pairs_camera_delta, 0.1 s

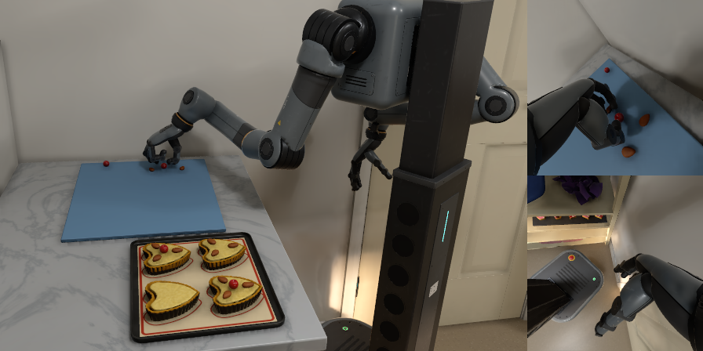R 340 18 1697, 34 94 -3, -77 30 56, 96, tips 17 -13 122, 29 106 123, 6 107 125, -18 107 121. L -298 -32 1590, -3 92 38, 99 -1 12, 11, tips 18 -27 108, 26 -66 109, 6 -44 74, -13 -40 67. Base. Camera 1432, 4 -92 -38

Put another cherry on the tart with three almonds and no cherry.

L: position x=+0 y=+7 z=+3 grip=+1 thumb thumb_x=+0 thumb_y=+0 thumb_z=+0 index index_x=+0 index_y=+1 index_z=+0 ring ring_x=+0 ring_y=+0 ring_z=+0 | base forward=+0 left=+0 turn_left=+0.0
